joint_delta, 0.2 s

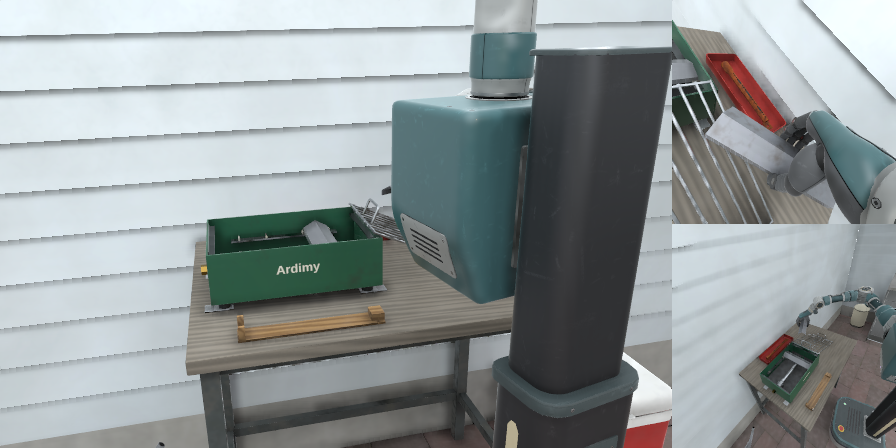R joints 100 62 -104 94 85 -47 21, 615 -249 948, -1 7 -100, 96 28 1, 51, tips 15 12 124, 21 78 125, 4 77 126, -12 78 121, -27 73 109. Torso joints 645. Base. Camera -483 444 1284, 87 -37 -32, -40 -92 -3

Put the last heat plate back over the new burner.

R516464521507553476446485t501522496i500489499m501492498r500497500l500500500 B500500500
